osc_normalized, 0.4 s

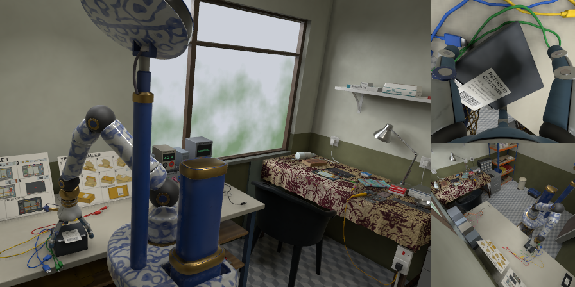R 392 243 59, 13 -1 -99, 43 -90 7, 142, tips 0 -86 145, 75 43 144, -75 43 144. Base. Camera -875 546 818, 75 -61 -26, -61 -79 9

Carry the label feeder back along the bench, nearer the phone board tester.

[0.022, 0.000, -0.044, -0.004, 0.002, -0.001, -0.30, 0.000, 0.151, 0.030, -0.214, -0.123, 0.039, 0.204, -0.122, 0.040, 0.000, 0.000, 0.000]
